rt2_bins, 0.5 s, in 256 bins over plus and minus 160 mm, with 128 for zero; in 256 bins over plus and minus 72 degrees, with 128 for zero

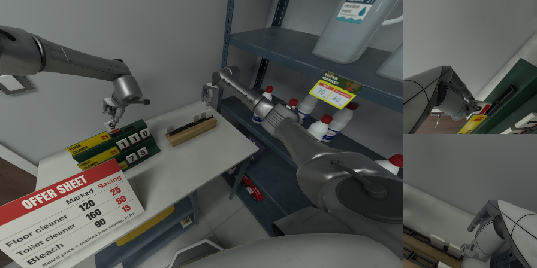R 829 -288 144, -7 26 -96, 97 25 -1, 17, tips 15 27 134, 16 75 135, 7 46 80, -11 43 71. L 728 196 210, -13 48 -87, -92 -38 -7, 0, tips 17 -41 134, 18 -57 136, 7 -49 67, -11 -47 60. Base. Camera 135 -26 657, 64 -22 -73, -32 -95 0

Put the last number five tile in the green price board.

0 128 128 128 128 128 128 214 128 128 128 128 128 128 128 128 128 128 128 128 127 127 127 128 128 128 255 128 128 128 128 128 128 128 128 128 128 128 128 128 128 128
